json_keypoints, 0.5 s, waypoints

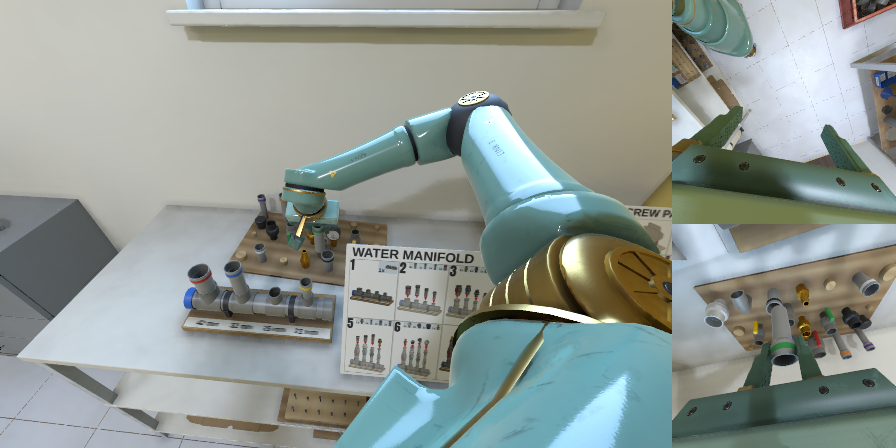R 489 -393 205, 28 -38 -88, 79 61 -1, 31. L 212 580 529, 0 0 -100, 0 100 0, 110. Base. Head -46 40. Camera 106 -61 644, 53 -55 -64, -72 -70 0
{"right": {"points": [455.3, -348.1, 310.6, 469.0, -409.1, 205.0, 509.7, -377.8, 204.6]}, "left": {"points": [212.5, 579.6, 649.3, 212.1, 644.7, 529.4, 212.1, 514.7, 529.2]}, "base": [0.0, 0.0, 0.000], "head": [-0.800, 0.698]}

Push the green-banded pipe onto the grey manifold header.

{"right": {"points": [447.5, -189.7, 323.3, 474.0, -240.5, 217.4, 489.5, -227.8, 217.1]}, "left": {"points": [212.7, 579.9, 649.0, 212.3, 645.0, 529.1, 212.3, 515.0, 529.0]}}
